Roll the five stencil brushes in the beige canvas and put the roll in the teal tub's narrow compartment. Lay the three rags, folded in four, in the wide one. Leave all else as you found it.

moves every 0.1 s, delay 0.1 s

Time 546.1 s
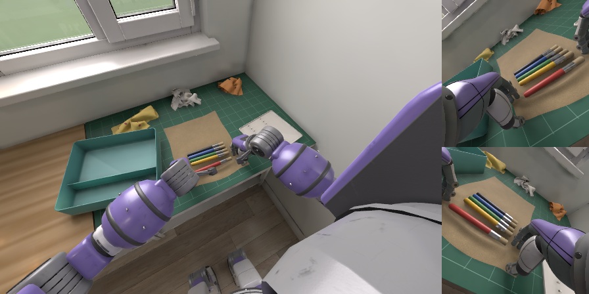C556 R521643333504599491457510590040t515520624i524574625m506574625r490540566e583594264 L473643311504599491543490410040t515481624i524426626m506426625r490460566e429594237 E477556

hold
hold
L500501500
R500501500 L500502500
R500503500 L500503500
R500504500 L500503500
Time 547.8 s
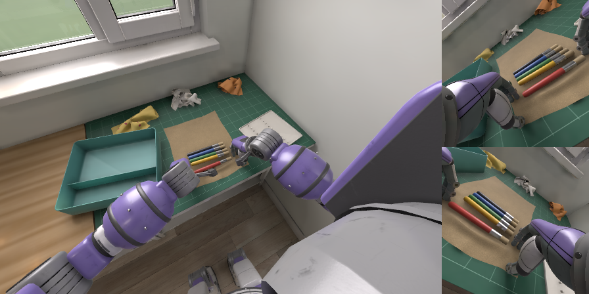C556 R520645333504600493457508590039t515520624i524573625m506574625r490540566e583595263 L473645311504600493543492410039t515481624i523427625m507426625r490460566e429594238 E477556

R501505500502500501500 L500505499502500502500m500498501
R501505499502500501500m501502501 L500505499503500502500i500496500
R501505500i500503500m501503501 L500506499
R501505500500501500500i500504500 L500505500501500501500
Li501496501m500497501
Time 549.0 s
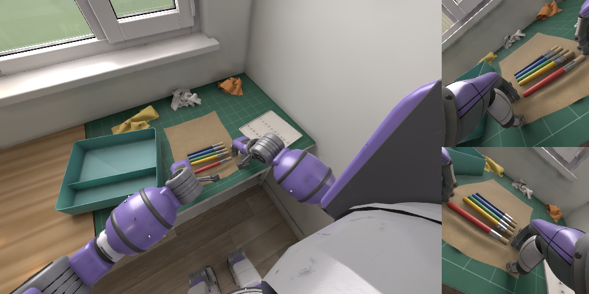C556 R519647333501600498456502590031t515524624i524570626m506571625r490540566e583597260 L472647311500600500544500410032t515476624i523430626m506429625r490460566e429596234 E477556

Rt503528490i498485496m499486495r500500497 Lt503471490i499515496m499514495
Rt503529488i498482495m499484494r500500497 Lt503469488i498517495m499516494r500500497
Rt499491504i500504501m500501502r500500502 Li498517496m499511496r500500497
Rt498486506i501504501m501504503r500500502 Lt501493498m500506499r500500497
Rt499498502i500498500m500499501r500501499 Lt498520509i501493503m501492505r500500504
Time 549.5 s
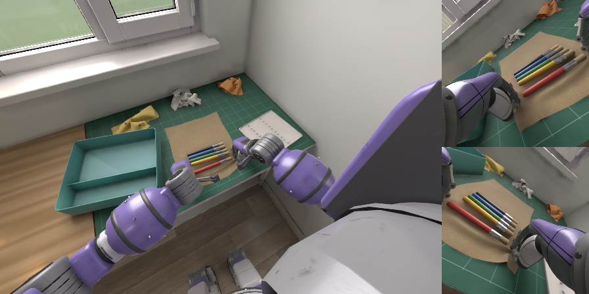C556 R520646333501600497457503590003t517542620i523561623m506560623r490540565e584595260 L473646311500600499543499410000t517448615i522441623m505445620r490460562e429594235 E477556

Rt501515495i499493499m500492498r500500497 Lt498521508i501495502
Rt501511496i499495499m500494498r500500497 L500503499t498519507i502495502m501492504
Rt499486504i501503502m501506503r500500503 Li502495502
R500500500500500500500t498480505i502505502m500508503 L500500500500500500500t499506502i502494503
Rt498482505i502506503m500508503r500500503 Lt499506502m500497502
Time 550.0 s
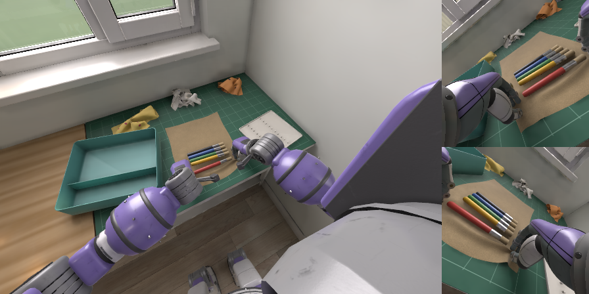C556 R521646334501600498457503590005t516539622i523560624m506559624r490540564e584595260 L473646311501600499543499410012t516466624i523440624m507438624r490460566e429594236 E477556

Rt500494501 Lt499505501i501494502
Rt500501500i501505502m500504502 Lt499504500m500499500
hold
Rt500502500i501506501 Lt500501500
Lt500498500i501494501
R500503501m501503501 Lt501497500
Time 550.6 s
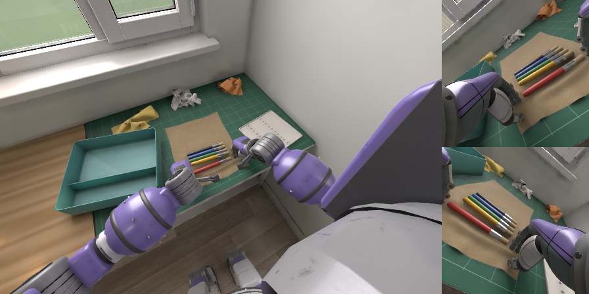C556 R523646335501600498457502590018t515530624i524563626m506564625r490540566e587596262 L476646313501600499543499410020t514472625i524438626m507436625r490460566e432595238 E477556

R500503501500500500500
R500504500 Li501494501m500501500
R501505500501500500500i500505501
Rm500503501
Lt500499499
hold
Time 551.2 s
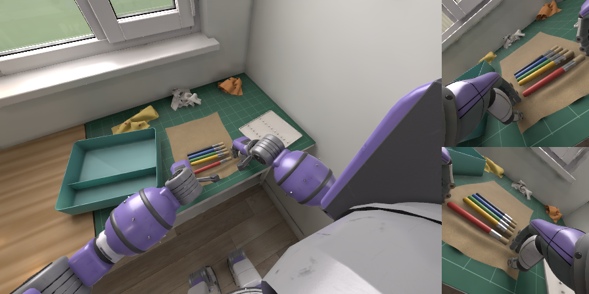C556 R524646336500600499457501590018t515530624i524563625m507564625r490540566e587596261 L476646313501600499543499410018t515470625i524436626m507437625r490460566e432595238 E477556

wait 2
Rt500502500i500501501m500500501 Lt500501501
Rt500505500i500496500m500496500 Li500495501
Ri500495500m500495500
Rt500507500i500494500m500495500 Lm500499500
Rt500502499i500493500m500495500
Ri500498499m500495500
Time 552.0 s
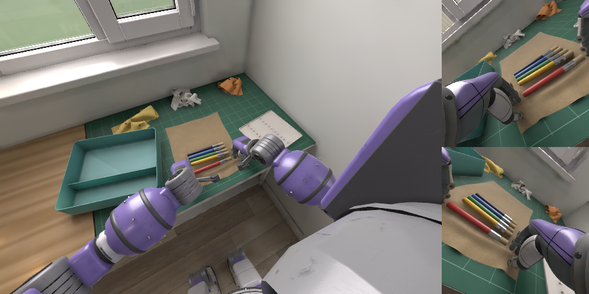C556 R524646336500600500457501590013t515531626i524561626m506558625r490540566e587596261 L476646313501600499542499409018t515470625i524436625m507437625r490460566e432595238 E477556

Rm500495500 Li501496501
R501506498m500494500
Ri499499500m500499500 Lt500500499
Rt501512497i498494498m499495497r500500499
Rt503524492i498488496m499489494r500500497
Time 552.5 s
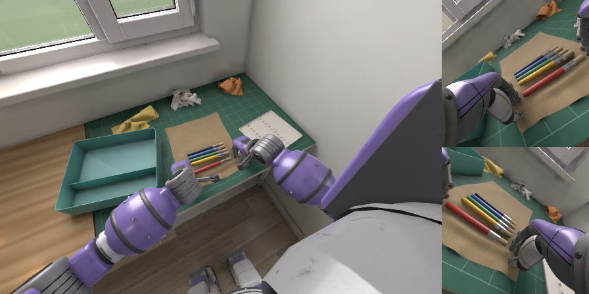C556 R520645334500600500457500590009t515533624i524559626m506554626r490540566e584595259 L473645311501600499543499410018t515470624i524437625m507436625r490460566e429594235 E477556

Rt504531485i497482493m499485491 Lm500501500
Rt503525487r500500497 Lt500500501
Rt502520489m499486492r500500497
hold
Ri497488495m500486493r500500497 Lm500499500
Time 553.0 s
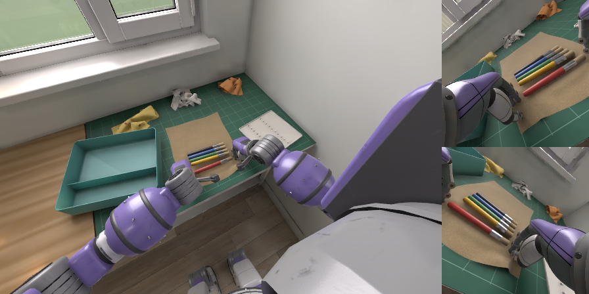C556 R516648331500600500457501590000t516546620i523552624m506551624r490540561e579597257 L469648308501600499543499410018t515470625i524437625m507437625r490460566e425597233 E477556

Rt502520490m498486493
Ri497487495r500501497
Rt503522489i497487494m498486492r500501497
Rt502521490m498487493 Lt500503499i500493500m500498500
R502502500t501506497i499500499m499500498r500499501 L500500501t500510499i500487500m500492500
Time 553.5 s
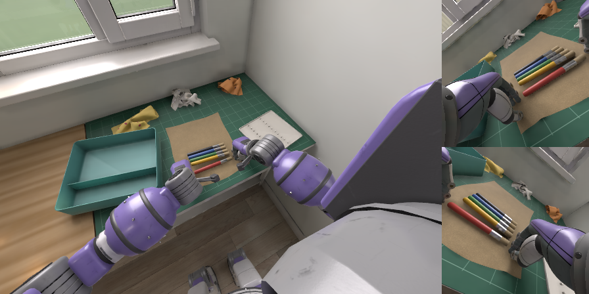C556 R520646334500600500457501590000t516546621i523551624m506549624r490541557e584595259 L473645311501600499543499410018t515469625i524437625m507436625r490460566e429594236 E477556

R502499500t499476505i502522503m500526503r500499505 L500497501t500517499i499479500m500487500
R502496499t500461504i503536502m500538502r500500507 L500494501t500518500i499475499m500481500
R501493499t499457503i501540500m500539501r500500507 L501492500t500517500i500483499m500482500
R501494498t499472499i498532497m500526498 L502493498t500516501i500489500m500483500
R501495497499499500500i497515498m500511499 L503495497m500489500
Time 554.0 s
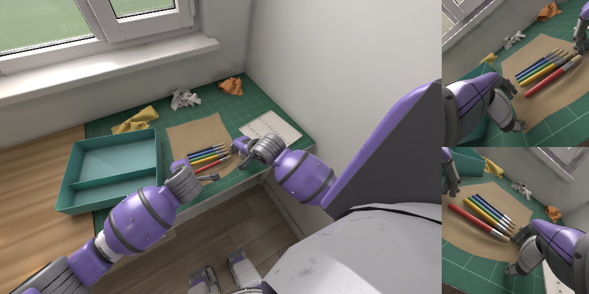C556 R521643333501600499457501590066t515508626i525590626m506588626r490541565e584594259 L473643311500600499543499410065t515492624i523409625m507414625r490460566e429594236 E477556

R501497495i499502500 L504498496i500498501
R502499494i500496501 L504500496499499500500
R502500493i501496501 L505500495
R502500494 L505500495
R502500494499499499500 L505501495499500499500
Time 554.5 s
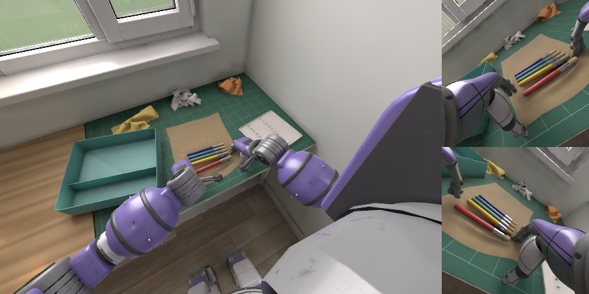C556 R521642330501600498456502590081t515499624i524595625m506595625r490540566e586594258 L475642309501600499544498410080t515500625i523405626m507406625r490460566e430595235 E477556

R502500494 L505501495
R502500493 L504500495499499500500
R502500493 L504500495
R502500493499500500500 L505500496
R502500494 L505500496
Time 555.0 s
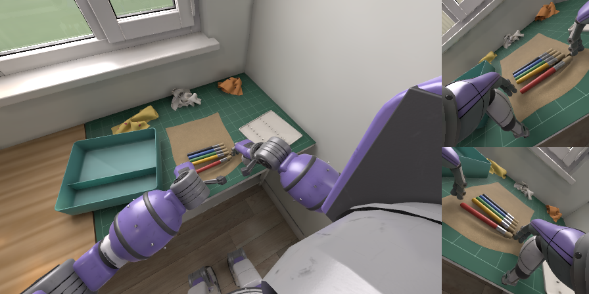C556 R522642327501600497456503590081t515499624i524595626m506595625r490540566e588593256 L478642306501600497544497410080t515500625i523405626m507406625r490460566e431596234 E477556

R502500494499499500500 L505500495499499499500
R502500494 L505500495
R501499494 L505500495
R501499494499500499500 L505500495
R502500493 L505500495499499500500
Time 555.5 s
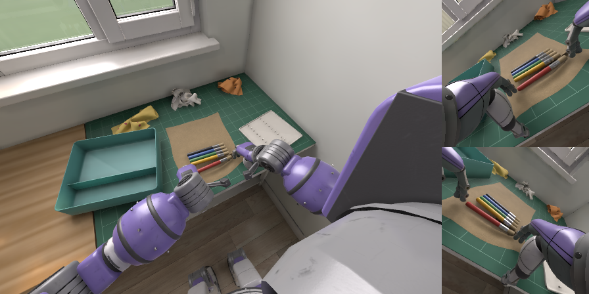C556 R523642324502600496455504589081t515499624i524595626m506595625r490540566e589592254 L480642304502600497545496411080t515500625i523405626m507406625r490460566e433597234 E477556

R502500493 L505500495
R502500494500499500500 L505500495e501500501
R502499494 L504500496
R501500495499499500500 L503500497
R501500497 L502501497
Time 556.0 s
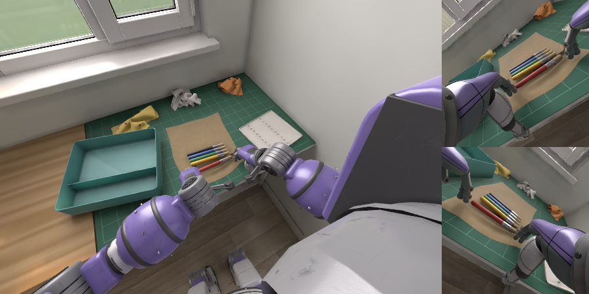C556 R524641321502600496454505589081t515499624i524595626m506595625r490540566e591591252 L482641302502600496546495411080t515500625i523405626m507406625r490460566e434597233 E477556

L502501498
L500500500499500500500
R500500500 L500500500
hold
hold
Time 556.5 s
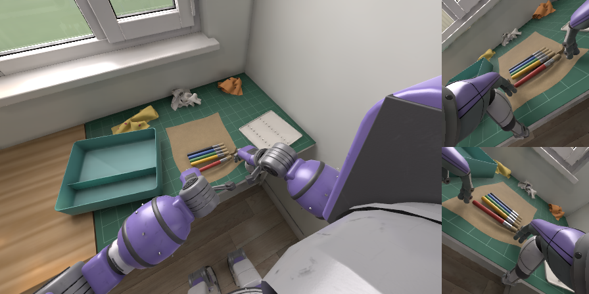C556 R525641320502600495454506588081t515499624i524595626m506595625r490540566e591591252 L483642301502600495546495411080t515500625i523405626m507406625r490460566e434597233 E477556

R499500500 L499500501 B499500500
R498500501 L498500502 B498499500
R496500502 L496500503 B496498500
R495500504 L495500503 B495497500
R494501504 L494500504 B494496500
R493500505 L492500506 B492495500
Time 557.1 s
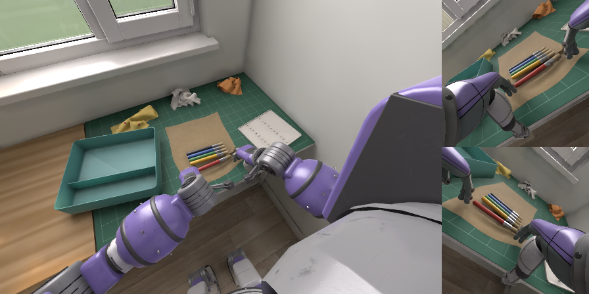C556 R527642323502600495454506589081t515499624i524595626m506595625r490540566e594592254 L485643304502600495546494411080t515500625i523405626m507406625r490460566e437598235 E477556

R492500506 L491500507 B491494500
R491500507 L491500507 B489494500
R489500508 L490500507 B488494500
R488500508 L489500508 B488493500
R488500509 L488500509 B488492500
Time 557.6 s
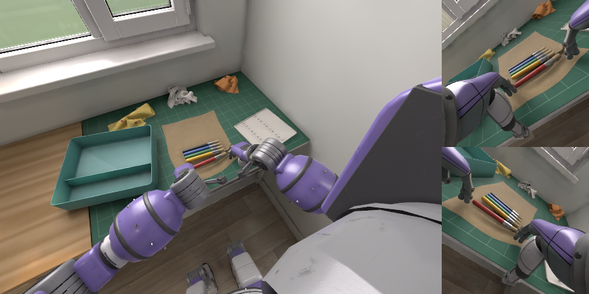C556 R517644327502600495453506588081t515499624i524595626m506595625r490540566e585596259 L476644308502600495546494411080t515500625i523405626m507406625r490460566e430598236 E477556

R488500510 L487500510 B487492500
R487500510 L486500510 B485492499
R486500509 L486499509e491495504 B485491499
R486499510 L487500509e491494504 B485491500
R486500511 L486500511 B485491500
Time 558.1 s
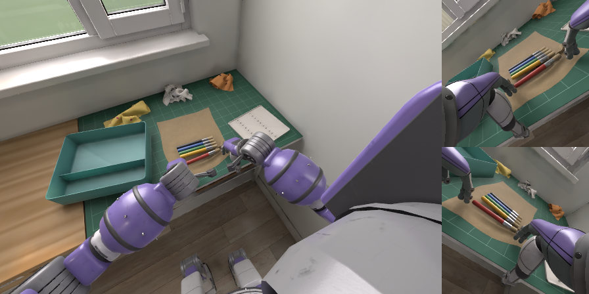C557 R515646330503600495454506589081t515499624i524595626m506595625r490540566e581602262 L473646311502600495545494411080t515500625i523405626m507406625r490460566e430599237 E477556

R486500511 L486500511 B486492500
R487500509 L486500509 B486492500
R487499509 L487500509 B486492500
R488500509 L488500509 B486492500
R489501508 L489500509 B487493500
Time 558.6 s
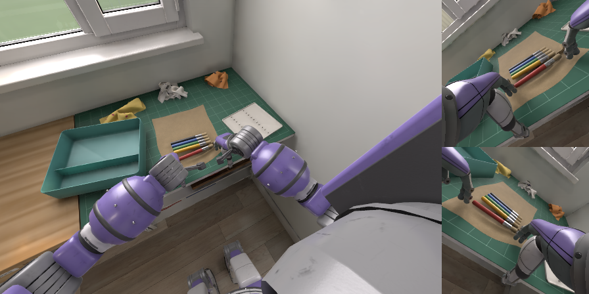C556 R502642334503600495453506588081t515499624i524595626m506595625r490540566e569600266 L461643315502600495546494411080t515500625i523405626m507406625r490460566e422593236 E477556

R489500508 L489500508 B489493500
R489500508 L489500507 B490494500
R491500507 L491500507 B491495500
R492500506 L492500506 B491495500
R493499504 L494500504 B493496500
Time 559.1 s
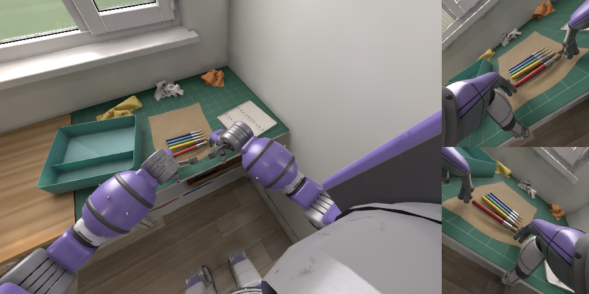C556 R497640339503600495454506588081t515499624i524595626m506595625r490540566e563598271 L455640320502600495546494411080t515500625i523405626m507406625r490460566e420589239 E477556

R495500504 L495500504 B494496500
R496500503 L496500504 B496497500
R497500502 B497498500
L499500501
hold
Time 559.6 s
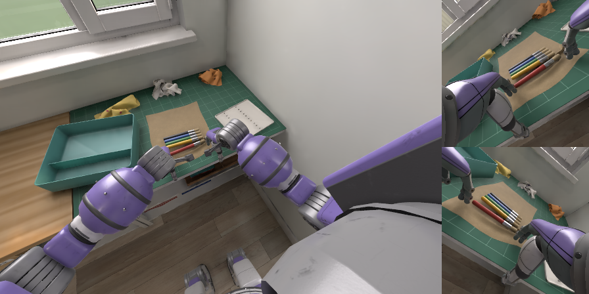C556 R496642346502600495454506588081t515499624i524595626m506595625r490540566e562600278 L454642327502600495546495411080t515500625i523405626m507406625r490460566e421590245 E477556

hold
hold
hold
hold
R500499500 L500499500
R500498501e500503501 L500498501e498503501
